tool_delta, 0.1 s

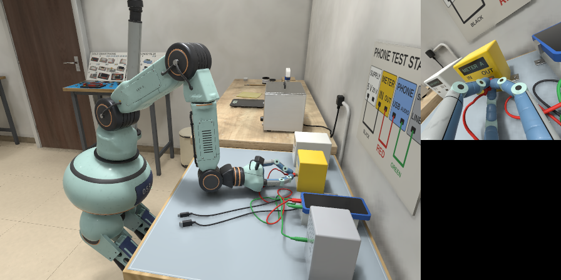R 240 442 771, 99 5 10, 1 86 -52, 2, tips 0 -9 146, 5 3 144, -9 7 146. Base. Camera 489, -1 38 93, 100 2 0

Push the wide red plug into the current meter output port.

R500500507500500500504t500516491i483490488m520487486 B500500500
